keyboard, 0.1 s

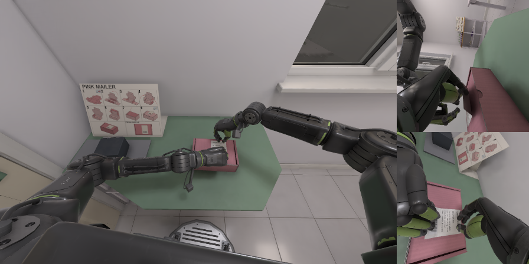R 113 508 395, 6 100 -4, -83 7 56, 6, tips 15 36 124, 24 57 125, 6 57 125, -10 40 66, -22 39 60. L 108 525 315, 38 66 65, -93 28 25, 0, tips 8 -51 120, 19 -39 120, 6 -45 63, -10 -43 56, -22 -41 51. Base. Head 9 49. Camera 1404, 0 75 66, 100 0 0

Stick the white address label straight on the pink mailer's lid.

R> x1
